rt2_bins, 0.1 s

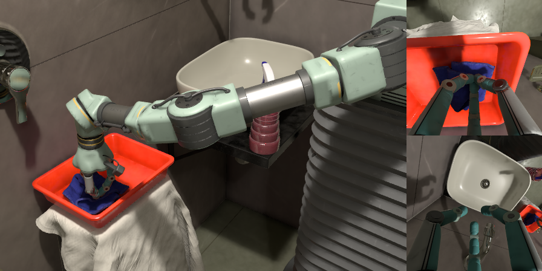R 591 -198 1166, 0 0 -100, 0 100 0, 30, tips 0 -23 147, 20 12 147, -20 12 147. L 578 516 744, 6 1 -100, -49 87 -2, 0, tips 0 6 147, 6 -4 148, -7 -4 147. Camera -185 1056 1482, 52 -66 -54, -79 -61 -1

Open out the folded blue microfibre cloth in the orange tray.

0 128 128 128 128 128 128 200 128 128 128 128 128 128 128 128 128 127 128 123 128 128 128 254 128 128 128 128 128 128 128 128 128
